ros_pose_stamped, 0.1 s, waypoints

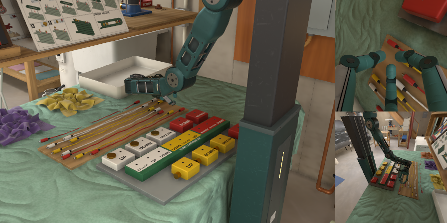R 426 -240 879, -17 -69 -71, 17 69 -71, 19, tips 0 -20 152, 14 8 152, -14 8 152. Base. Camera -490 1075 1549, 53 -74 -42, -81 -59 2
pose: {position: {x: 0.4259, y: -0.2403, z: 0.8795}, orientation: {x: -0.111, y: -0.917, z: 0.380, w: 0.047}}
gripper: {position: 0.0186}
thumb: {thumb_x: 0.0000, thumb_y: -0.0195, thumb_z: 0.1523}
index: {index_x: 0.0144, index_y: 0.0083, index_z: 0.1524}
middle: {middle_x: -0.0144, middle_y: 0.0083, middle_z: 0.1524}
base: {forward: 0.0000, left: 0.0000, turn_left: 0.000}

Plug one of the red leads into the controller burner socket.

pose: {position: {x: 0.4255, y: -0.2403, z: 0.8798}, orientation: {x: -0.115, y: -0.917, z: 0.379, w: 0.053}}
gripper: {position: 0.0000}
thumb: {thumb_x: 0.0000, thumb_y: -0.0094, thumb_z: 0.1466}
index: {index_x: -0.0022, index_y: -0.0019, index_z: 0.1428}
middle: {middle_x: 0.0022, middle_y: -0.0019, middle_z: 0.1428}
base: {forward: 0.0009, left: 0.0000, turn_left: 0.001}
